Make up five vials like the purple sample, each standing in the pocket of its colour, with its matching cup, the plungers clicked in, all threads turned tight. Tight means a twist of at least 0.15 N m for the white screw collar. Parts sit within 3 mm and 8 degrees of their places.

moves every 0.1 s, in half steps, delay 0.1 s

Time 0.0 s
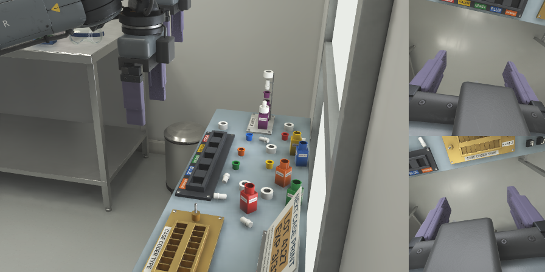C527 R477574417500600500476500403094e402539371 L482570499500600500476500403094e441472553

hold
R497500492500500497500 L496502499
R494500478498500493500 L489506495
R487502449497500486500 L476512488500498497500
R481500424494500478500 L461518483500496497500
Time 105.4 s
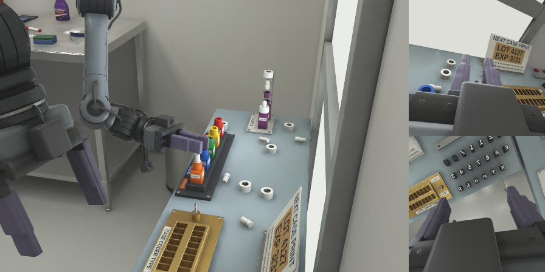C527 R461581350530594483451500413094e374548413 L502615461588503453455478414024e435547526

L530496455458488575500
L531500458456480581500
L528504458457472582500e508494515
L528506463461464579500e505502494
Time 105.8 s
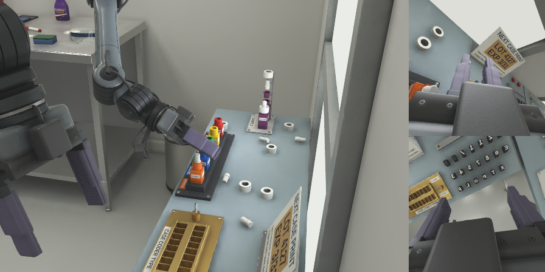C527 R461581350530594483450500413094e374549413 L510615450579543457499430428024e438543540

L528510463465458576500
L526514464469452576500
L526516468475444575500
L526520468479438570500
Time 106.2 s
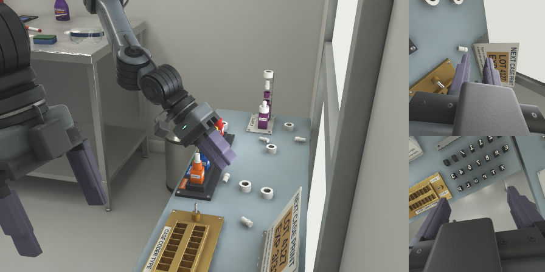C527 R461581350530594483450500413094e374548413 L515617443562571467555430454024e437545534

L523526469484434566500
L522532471489430564500e514518370
L518538473495426561500e543510374
L517544477502422557500e565500380
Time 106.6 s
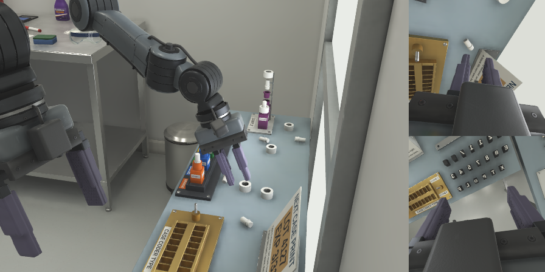C527 R461581350530594483450500413094e374548413 L520624437533593482594467502024e437550508

L510554485509424552500e576492389
L505558491514432543500e581486414
L500548496511456526500e562488455
L499534502507478513500e535494485
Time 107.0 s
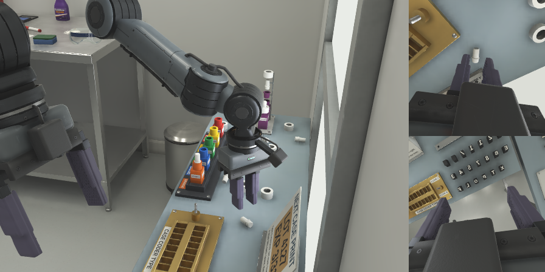C527 R461581350530594483450500413094e374548413 L522635433503600498586498552024e453549485

L498518504
hold
L502500501
hold
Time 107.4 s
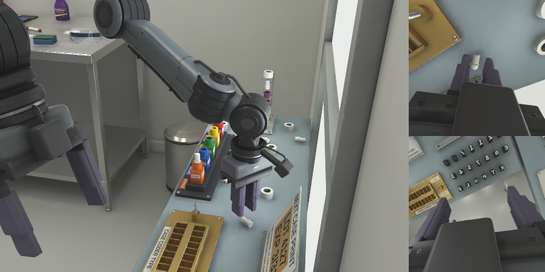C527 R461581350530594483450500413094e374549413 L522639433500600500583500556024e457548483

hold
hold
L500508500
L500516500
L500524500
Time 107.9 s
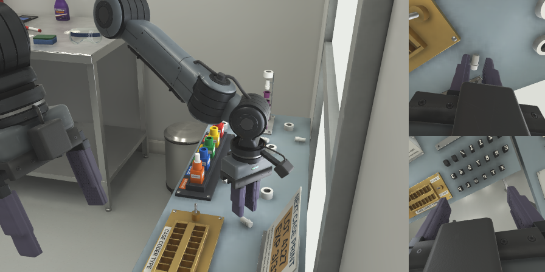C527 R461581350530594483450500413094e374549413 L522639434500600500583500556024e458548482

L500530500e511496497
L498524499
L500514500
hold
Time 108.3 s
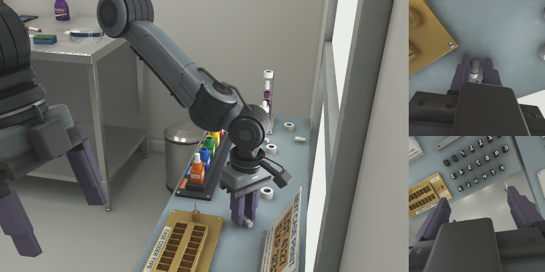C527 R461581350530594483450500413094e374548413 L522645434500600500583500556024e460547481

hold
L499500502500500500476
hold
hold
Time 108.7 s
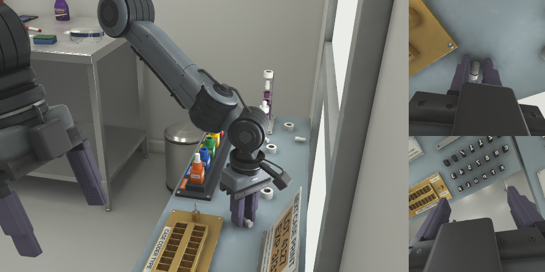C527 R461581350530594483450500413094e374548413 L522646434500600500583500556021e460547481

hold
hold
hold
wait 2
L500486500499506497500
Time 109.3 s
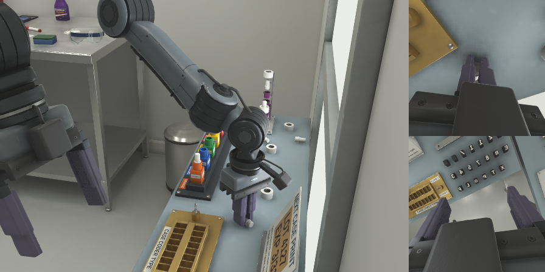C527 R461581350530594483450500413094e374548413 L522646434500600500583500556011e460547481

L502466501498514490500
L501442507498536474500
L498424512500560457500
L490424524503572447500e476514650
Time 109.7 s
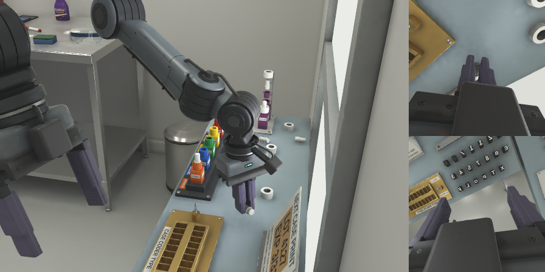C527 R461581350530594483450500413094e374548413 L523636434514599498591488539011e454549488

L483432532510576442500e510498663
L479444541518576439500
L474458545526572437500
L477468553534568434500
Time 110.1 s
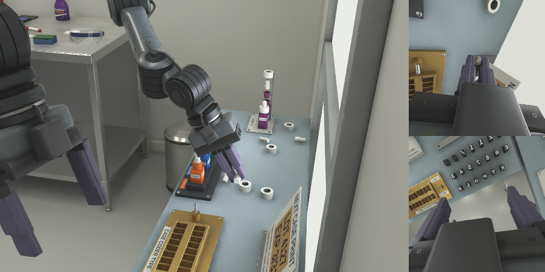C527 R461581350530594483450500413094e374548413 L519621442552585488583447483011e455549521

L478474559541562431500
L478478559546554429500
L477480560551546428500e461502509
L477484560557538426500e419508500
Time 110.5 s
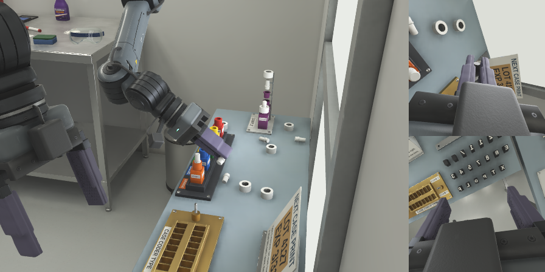C527 R461581350530594483450500413094e374548413 L513616454581555480531431435011e462545533

L473488565562530424500e400508488
L471492573564522425500e399508468
L470498575562514429500e408508443
L474506559547508445500e432510431
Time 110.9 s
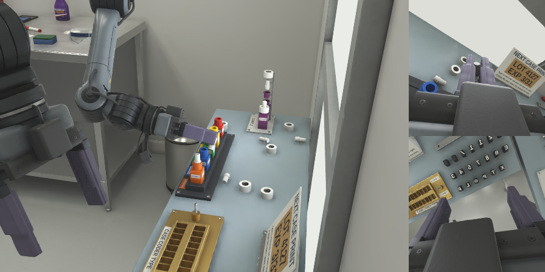C527 R461581350530594483450500413094e374548413 L508613469597514478483467407011e443547531

L480510539529502466500e460510425
L490510533523498474500e478510412
L492512528518498478500e491508401
L494520515511500488500e504506410
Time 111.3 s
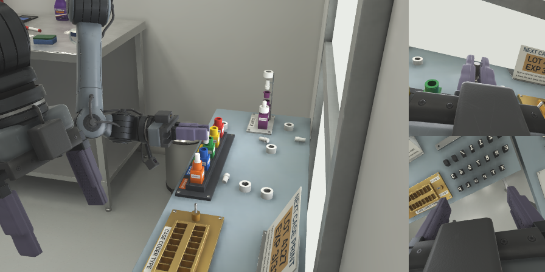C527 R461581350530594483450500413094e374548413 L503616479597491477476498403011e432549509

L494520503e509502435
L496510500e507500470
hold
hold
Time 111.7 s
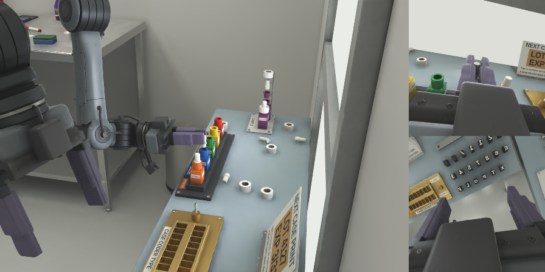C527 R461581350530594483450500413094e374548413 L502619480597490476476500403011e434549500

hold
hold
L500504500
L500506500
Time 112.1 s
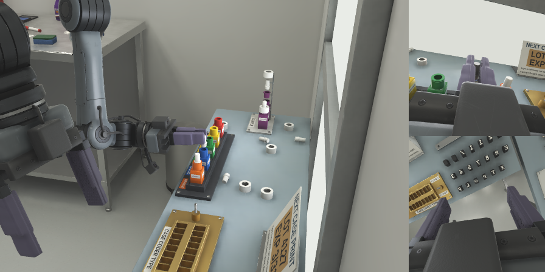C527 R461581350530594483450500413094e374548413 L502619480597490476476500403011e434549500

L501510498e496498498
L503512499
L502510501
L500508500e497500501
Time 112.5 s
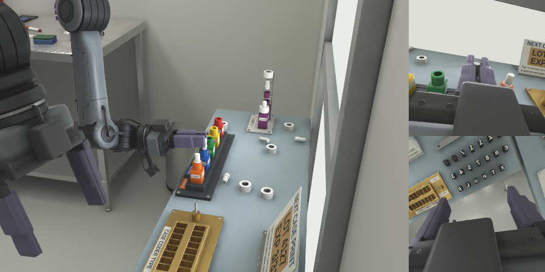C527 R461581350530594483450500413094e374548413 L502621479597489476476500403011e433549499

L497508501
hold
hold
L499498502
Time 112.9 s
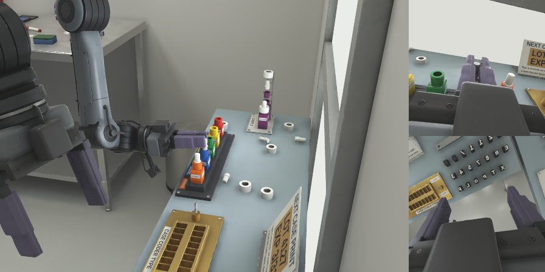C527 R461581350530594483450500413094e374548413 L503621479596488476476500403011e433549499

L497490501e483498532
L497490501e485498528
Le495498509
L501498498500500500500
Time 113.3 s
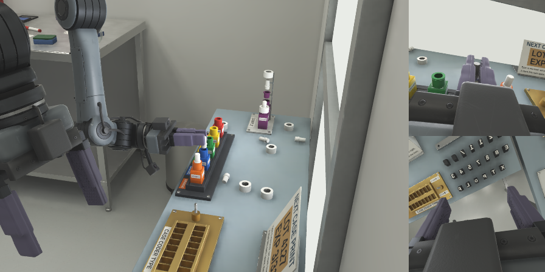C527 R461581350530594483450500413094e374549413 L502619480597490476476500403011e431549503

hold
hold
L500504500
L500510500
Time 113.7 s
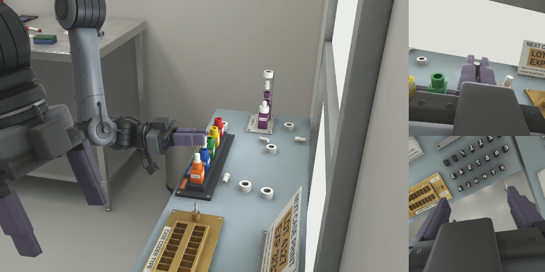C527 R461581350530594483450500413094e374548413 L502619480597490476476500403011e430549503

L500512500
L500510500e499498493
L500506500
hold
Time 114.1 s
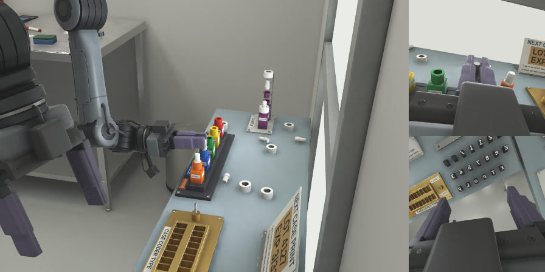C527 R461581350530594483450500413094e374548413 L502621480597490477476500403011e431549501

hold
hold
L499510502501500503500
L497520501502500505500
L498520499
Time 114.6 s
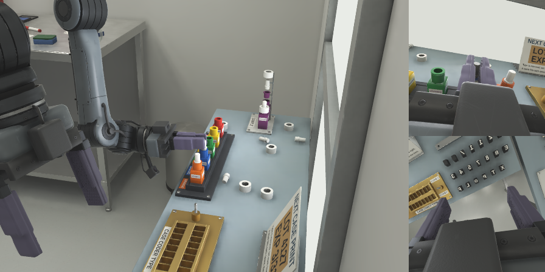C527 R461581350530594483450500413094e374548413 L502623480597491476476500403011e432549500

L497524501501500507500
L497524501
L496522503
L497512501499498506500
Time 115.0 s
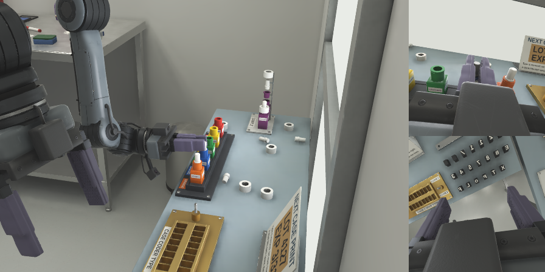C527 R461581350530594483450500413094e374548413 L502623479596490476476500403011e433549499

L499502502500498504500
L500494500501500503500
L500488500500500500500
L500488500
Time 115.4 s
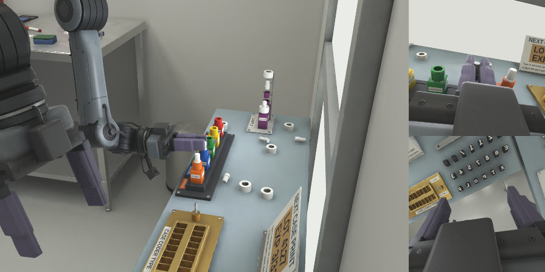C527 R461581350530594483450500413094e374548413 L502623479597491476476500403011e432549500

hold
hold
hold
L502506501
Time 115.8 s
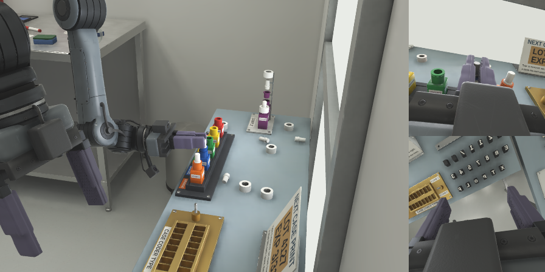C527 R461581350530594483450500413094e374548413 L502621479597490477476500403011e431549501

L500512500500500500510
L501508498
hold
hold
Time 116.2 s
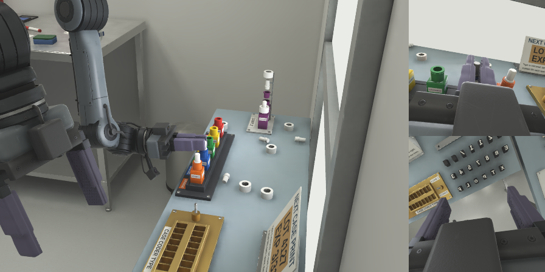C527 R461581350530594483450500413094e374548413 L502623479597490477477500403016e432549499

hold
hold
L500498500
L500486500
L503472504e469494556
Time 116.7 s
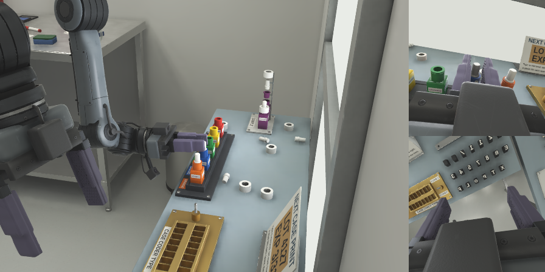C527 R461581350530594483450500413094e374548413 L502623479597490477476500403021e432549500

L508462511492500507500e460488603
L510458516485502517500e465478628
L521462529474500529500e477464639
L536470544461498540500e492456640
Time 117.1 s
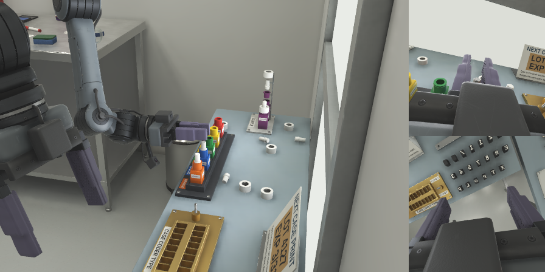C527 R461581350530594483450500413094e374548413 L504615482597495477477493403021e425546519

L547476552451496551500
L554484560441490562500
L557490564434480570500
L556494561434470570500
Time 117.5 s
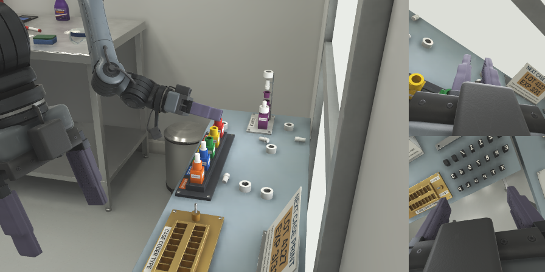C527 R461581350530594483450500413094e374548413 L514610493594524478492451413021e424534549

L554498557439462570500
L550504555444454568500e538460556
L546508554450450566500e545470544
L544514550457446561500e543486525
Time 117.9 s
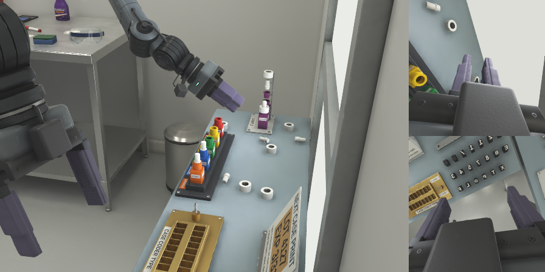C527 R461581350530594483450500413094e374548413 L525610506577561482546427450021e430524564

L540516548463444558500
L539520547470442554500
L538524544479442550500
L535530541482442547500e545568431
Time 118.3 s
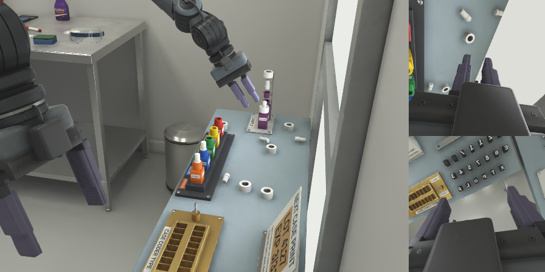C527 R461581350530594483450500413094e374548413 L535613517551585488585448498021e439524566

L532542537486440544500e537600373
L524556528489438546500e549604336
L511572510492438545500e566576343
L503586499498438542500e570542374
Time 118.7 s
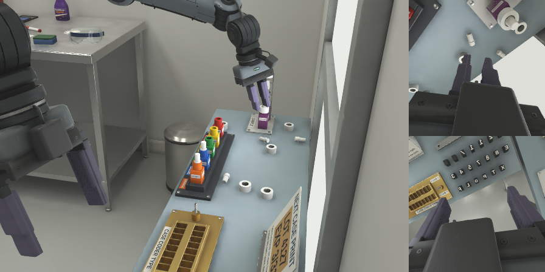C527 R461581350530594483450500413094e374548413 L542622527523597495588481544021e449543542

L495580493503454533500e556518419
L495556493504476518500e534506461
L498530499503490506500e515502485
L500512500
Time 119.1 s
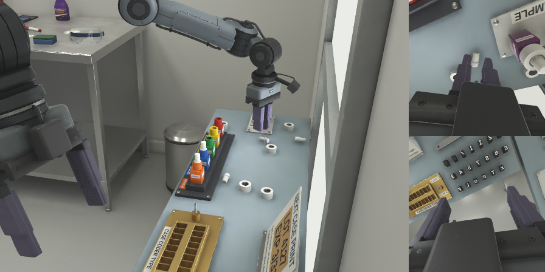C527 R461581350530594483450500413094e374548413 L543637526501600499570500572021e462548523

hold
hold
L500502500
L500508500
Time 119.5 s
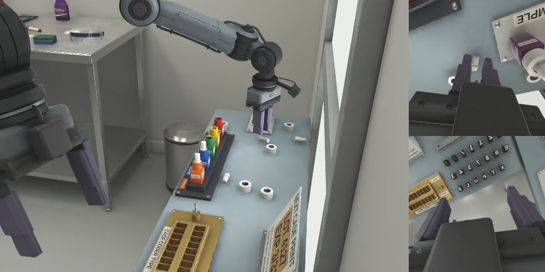C527 R461581350530594483450500413094e374548413 L543639526500600500569500573021e462548523

L501516498
L501524498e506502489
L501528498e507502483
L497524496e506502488
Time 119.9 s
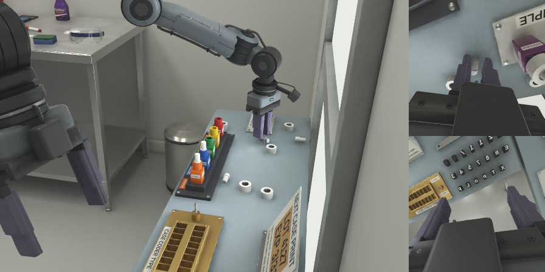C527 R461581350530594483450500413094e374548413 L543643526500600500569500573021e463548522

L501514498e504502493
L500506500
hold
hold
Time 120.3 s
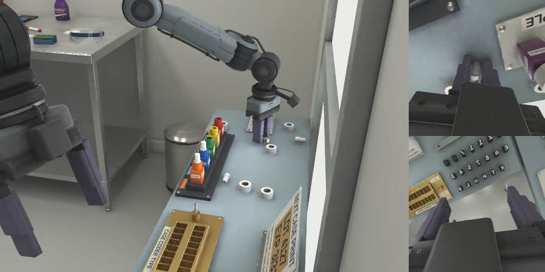C527 R461581350530594483450500413094e374548413 L543646526500600500569500573021e464549520

L500500500500500500479
hold
hold
hold
hold
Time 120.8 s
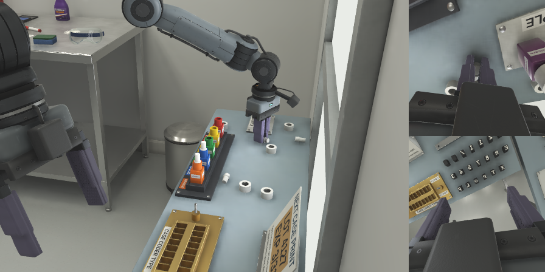C527 R461581350530594483450500413094e374548413 L543646526500600500569500573011e464549520

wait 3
L500484500499506497500e482504486
L498466499498516490500e460508481
L495444497498540474500
L493426496500566457500
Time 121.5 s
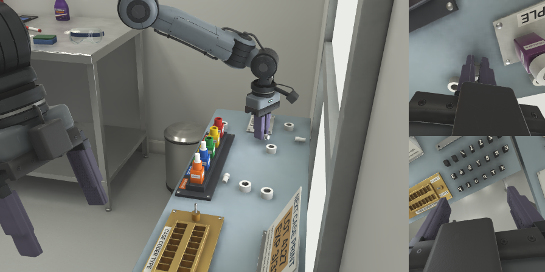C527 R461581350530594483450500413094e374548413 L543642526503600499573498569011e460550518

L482424491505580446500
L474432477511582440500
L466446466519582438500
L463456463527578435500
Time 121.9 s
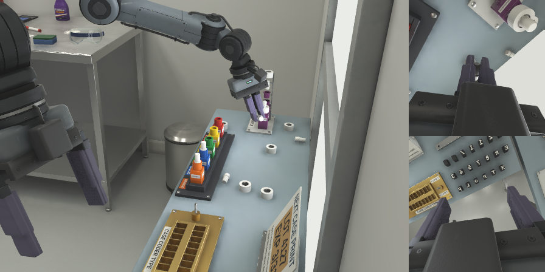C527 R461581350530594483450500413094e374548413 L539626523538592492591464520011e435547527

L459464463537572434500
L457470462543566430500
L455476461551560428500
L453480460556552428500
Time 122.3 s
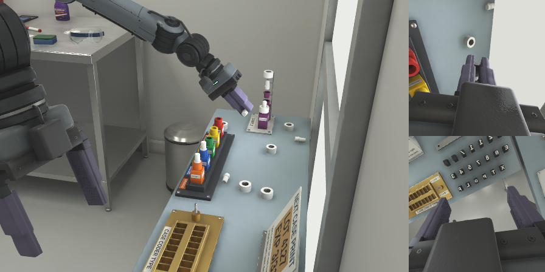C527 R461581350530594483450500413094e374548413 L530618515572568483558429460011e413536536

L450486458561542426500
L447490454566534426500
L443494450570524426500
L441500449569516428500
